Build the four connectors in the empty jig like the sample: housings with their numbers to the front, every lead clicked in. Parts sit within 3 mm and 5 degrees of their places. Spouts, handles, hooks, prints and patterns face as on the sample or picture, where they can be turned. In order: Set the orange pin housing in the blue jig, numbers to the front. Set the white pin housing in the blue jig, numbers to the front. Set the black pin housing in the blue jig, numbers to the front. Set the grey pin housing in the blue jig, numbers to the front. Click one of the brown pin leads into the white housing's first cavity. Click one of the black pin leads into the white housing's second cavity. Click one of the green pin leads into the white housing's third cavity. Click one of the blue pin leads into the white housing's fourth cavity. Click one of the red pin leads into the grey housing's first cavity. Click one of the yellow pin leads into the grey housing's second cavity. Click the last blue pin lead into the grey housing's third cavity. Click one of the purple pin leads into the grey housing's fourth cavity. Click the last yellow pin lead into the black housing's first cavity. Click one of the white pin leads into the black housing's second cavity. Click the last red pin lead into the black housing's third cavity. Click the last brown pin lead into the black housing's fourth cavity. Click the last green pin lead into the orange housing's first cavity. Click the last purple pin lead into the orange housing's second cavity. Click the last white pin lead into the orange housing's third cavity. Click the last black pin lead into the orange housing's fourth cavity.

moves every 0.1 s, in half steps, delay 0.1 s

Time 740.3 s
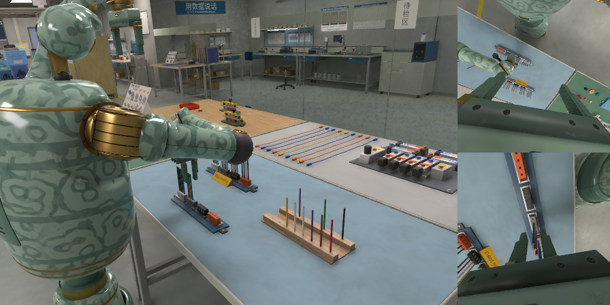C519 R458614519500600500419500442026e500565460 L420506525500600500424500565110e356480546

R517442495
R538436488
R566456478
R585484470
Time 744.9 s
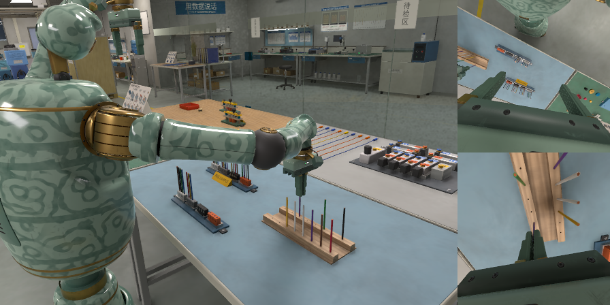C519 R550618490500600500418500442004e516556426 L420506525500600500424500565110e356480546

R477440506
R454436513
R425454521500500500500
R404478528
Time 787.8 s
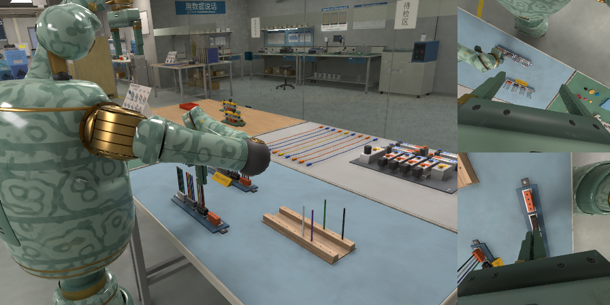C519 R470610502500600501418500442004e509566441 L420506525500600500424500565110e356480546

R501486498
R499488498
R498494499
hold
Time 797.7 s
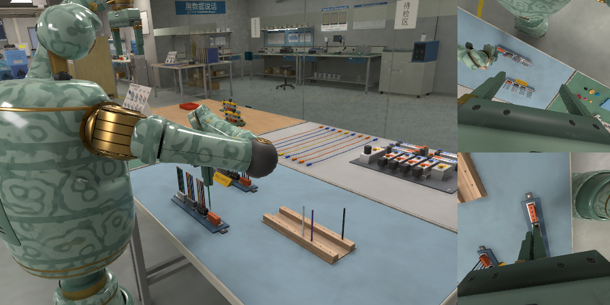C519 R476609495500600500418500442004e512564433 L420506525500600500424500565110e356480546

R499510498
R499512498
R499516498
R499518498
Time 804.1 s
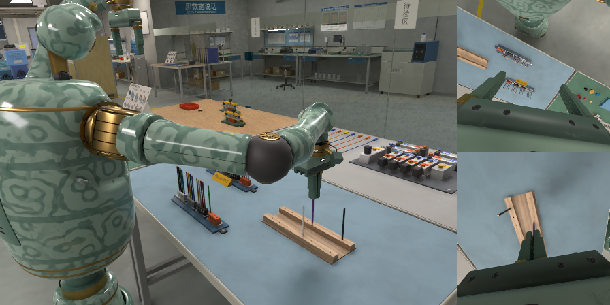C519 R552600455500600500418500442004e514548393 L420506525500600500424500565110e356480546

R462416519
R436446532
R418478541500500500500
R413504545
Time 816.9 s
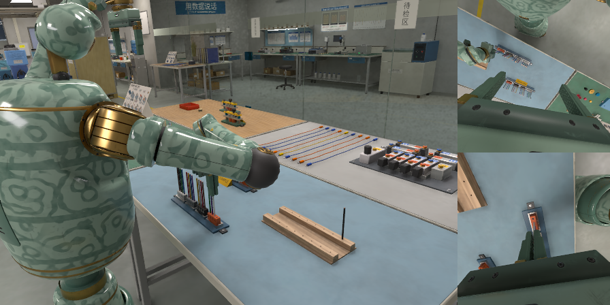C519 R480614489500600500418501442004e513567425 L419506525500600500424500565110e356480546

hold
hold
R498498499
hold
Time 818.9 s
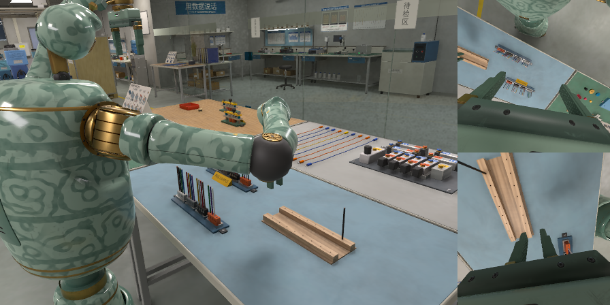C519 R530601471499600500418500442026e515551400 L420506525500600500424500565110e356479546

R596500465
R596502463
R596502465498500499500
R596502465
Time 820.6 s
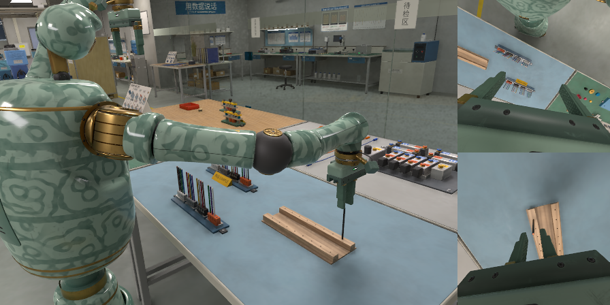C519 R574611455500600500418500442026e517552410 L420506525500600500424500565110e356479546

R502536501
R502532499
R499516498
hold
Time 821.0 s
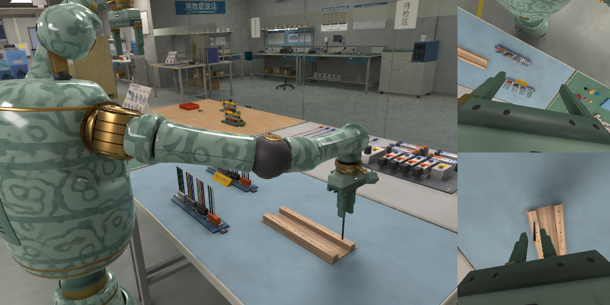C519 R574618456500600500418500442026e516555412 L420506525500600500424500565110e356479546

hold
hold
R500500500500500500474
hold
hold
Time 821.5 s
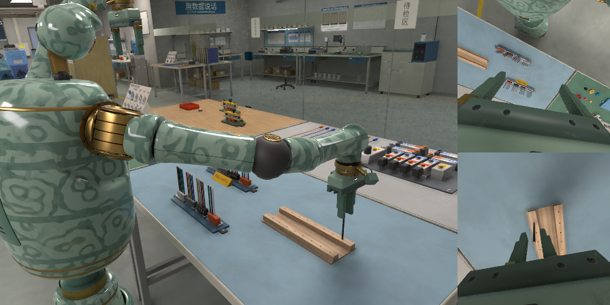C519 R574618455500600500418500442014e516555412 L420506525500600500424500565110e356479546

hold
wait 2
R500480500
R496460501
R481444505
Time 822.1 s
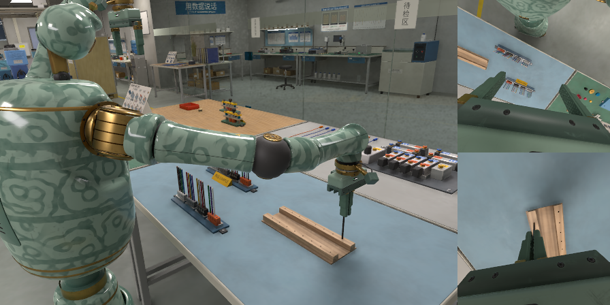C519 R574617456500600500418500442004e516555412 L420506525500600500424500565110e356479546

R462436512
R435452520
R412476528
R401490533
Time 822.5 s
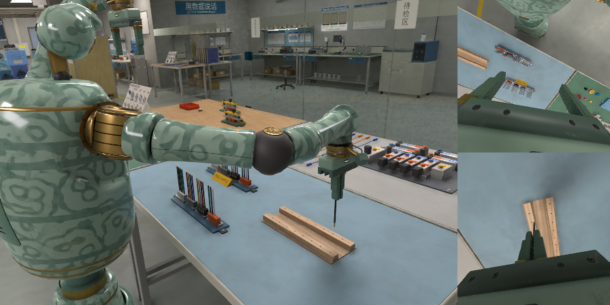C519 R566605458501600500418501442004e516550405 L420506525500600500424500565110e356479546

R399492534501500502500
R399494532
R399494532
R399494534
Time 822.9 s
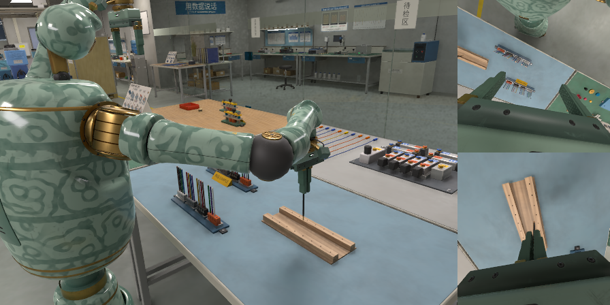C519 R545603466501600500418501442004e515550399 L420506525500600500424500565110e356479546

R399494534
R397494534502500501500
R399494534
R399494534
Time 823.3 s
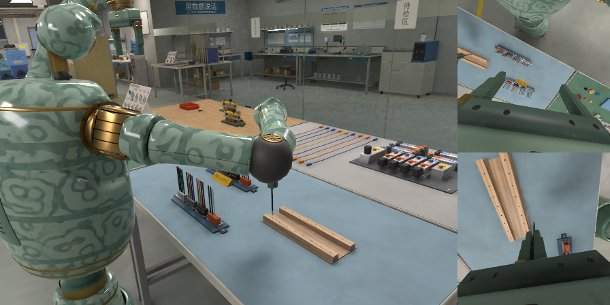C519 R523601473501600500418501442004e515552400 L420506525500600500424500565110e356479546

R401494533
R399494534
R401494533
R403500533501500502500
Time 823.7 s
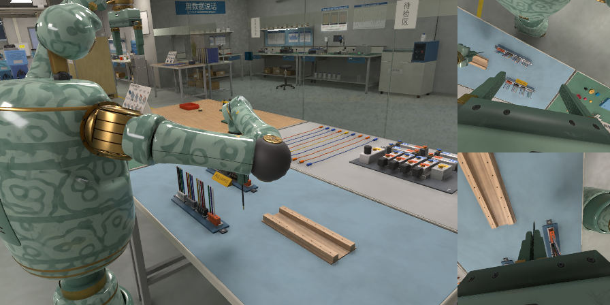C519 R501600480501600500418501442004e516555410 L420506525500600500424500565110e356479546

R413512530
R441530518
R471540508501500502500
R490532503
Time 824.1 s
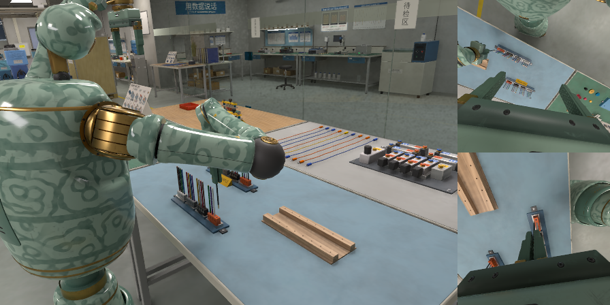C519 R483603486501600499418500442004e515561422 L420506525500600500424500565110e356479546

R498518501
R500506500
hold
hold
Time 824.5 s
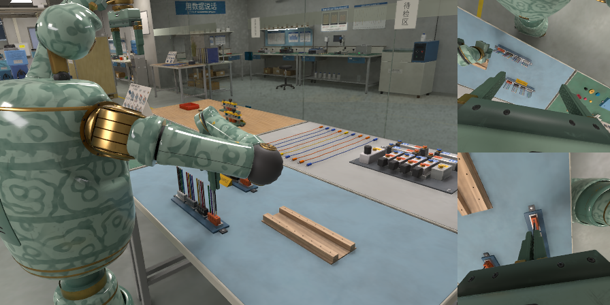C519 R482608487500600500418500442004e514564422 L420506525500600500424500565110e356479546

hold
hold
R499506498
R499512498
R499514498
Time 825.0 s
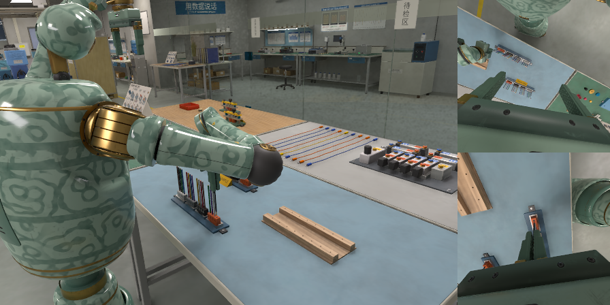C519 R482609487500600500418500442004e514564422 L420506525500600500424500565110e356479546

R500512500
R500512500
R500514500
R499518498
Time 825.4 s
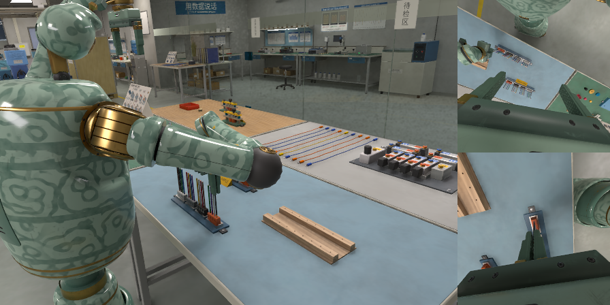C519 R482612487500600500418500442004e513565422 L420506525500600500424500565110e356479546

R498518499
R498516501
R500512500
hold
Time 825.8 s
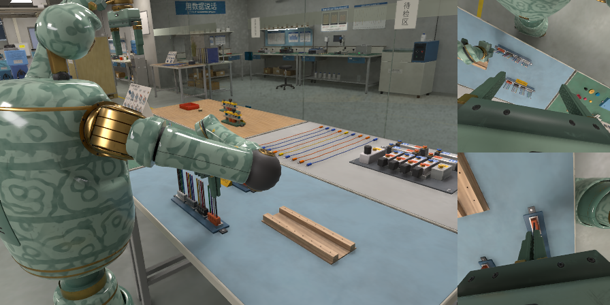C519 R482614487501600500418501442004e513567421 L419506525500600500424500565110e356479546

hold
R500506500
R499500498501500502522
hold
hold
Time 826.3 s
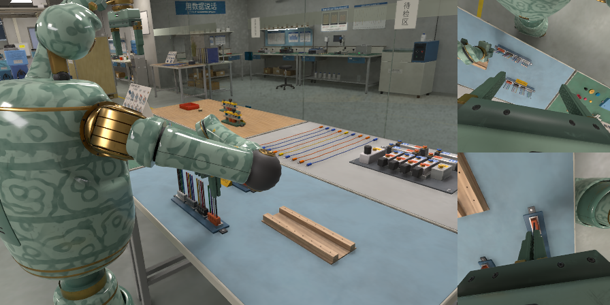C519 R482614487500600500418500442008e513567421 L420506525500600500424500565110e356480546

R498498501
hold
hold
hold
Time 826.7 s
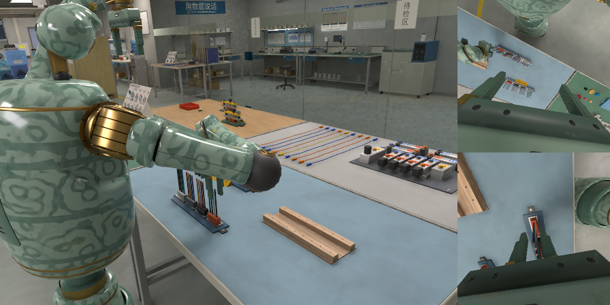C519 R482614487500600500418500442026e513567421 L420506525500600500424500565110e356479546

R500482500
R500462500499500498540
R499440498499500498540
R496424495500500500530
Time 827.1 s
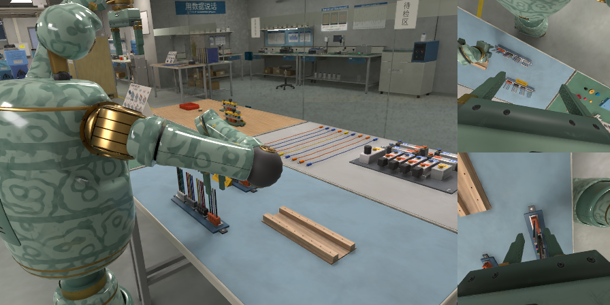C519 R482609487500600500418500442055e514565422 L420506525500600500424500565110e356479546

R488418480
R477424463
R467444449
R464460444
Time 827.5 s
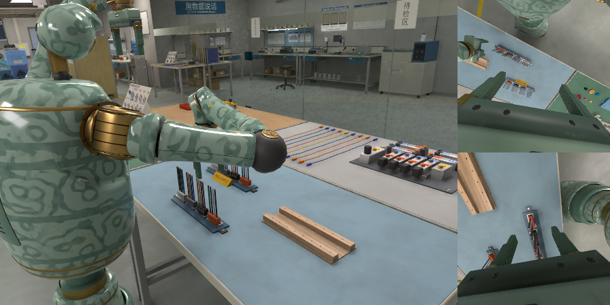C519 R479593482500600501418501442070e516556422 L420506525500600500424500565110e356479546

R470476452
R479488468
R489494484
R496498495
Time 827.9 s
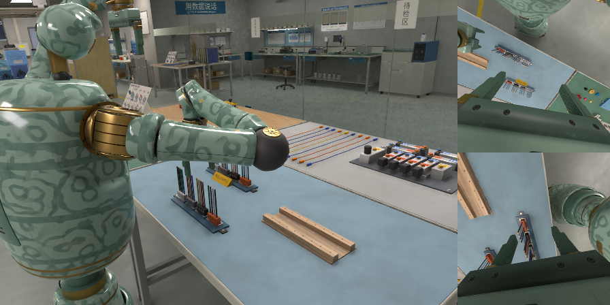C519 R473587472500600500418501442070e517554419 L420506525500600500424500565110e356479546

hold
hold
hold
hold
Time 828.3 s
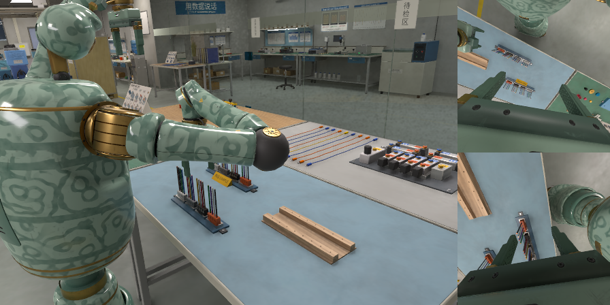C519 R473587472500600500418500442070e517554418 L420506525500600500424500565110e356479546

hold
hold
hold
hold
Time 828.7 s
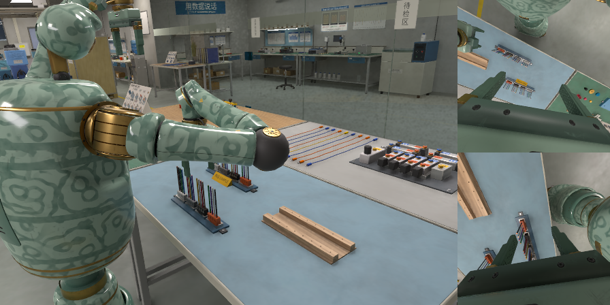C519 R473587472500600500418500442070e517554418 L420506525500600500424500565110e356479546

done
